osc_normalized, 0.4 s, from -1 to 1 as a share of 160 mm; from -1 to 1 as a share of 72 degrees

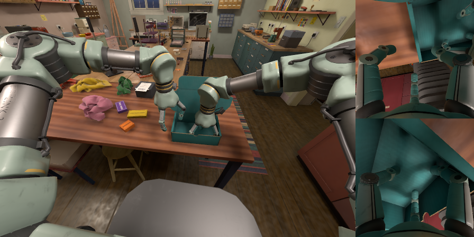R 493 -52 17, 0 0 -100, -100 -7 0, 72, tips 0 -43 147, 38 23 146, -38 23 146. L 477 102 111, 1 -7 -100, 33 -94 7, 86, tips 0 48 147, 45 -26 147, -46 -28 148. Base. Camera 104 12 470, 73 11 -68, 14 -99 0

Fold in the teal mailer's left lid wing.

[0.000, 0.000, 0.000, 0.000, 0.000, 0.000, -0.18, 0.000, 0.000, 0.000, 0.000, 0.000, 0.000, 0.000, 0.000, 0.000, 0.000, 0.255, 0.079, -0.107, 0.058, 0.505, -0.14, 0.000, 0.000, 0.000, 0.000, 0.000, 0.000, 0.006, 0.001, -0.001, 0.000, 0.000, 0.000]
